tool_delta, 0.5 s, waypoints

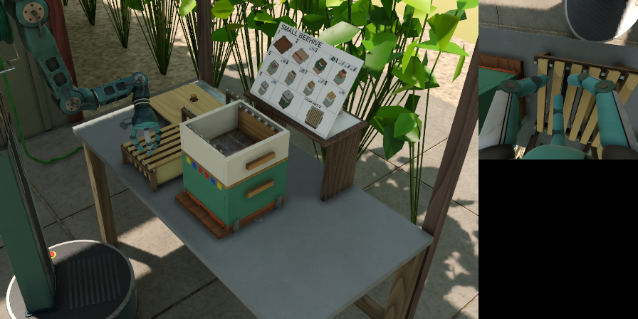R -327 1209 1651, 6 98 -20, -26 20 94, 37, tips 0 -27 153, 23 13 152, -23 13 153. Base. Camera 1360, 1 61 80, 100 -1 0

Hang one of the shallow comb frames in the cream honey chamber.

R501500500500500500499t500500500i501500500m500500500 B543506657
